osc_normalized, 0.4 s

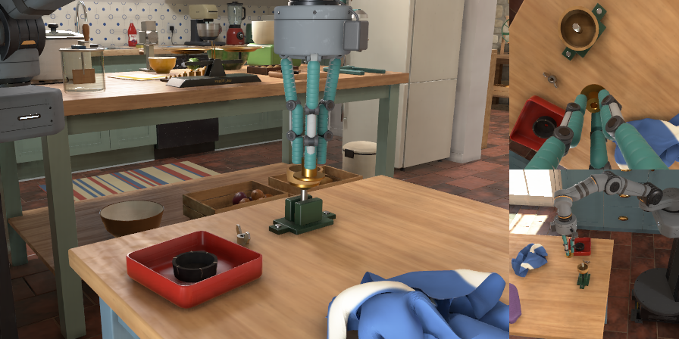R 651 255 139, 0 1 -100, 36 93 0, 20. Base. Camera 1077 -346 314, -64 73 -26, 75 66 0

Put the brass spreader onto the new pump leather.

[-0.259, 0.327, 0.163, 0.000, 0.000, 0.000, 0.80, 0.000, 0.000, 0.000]
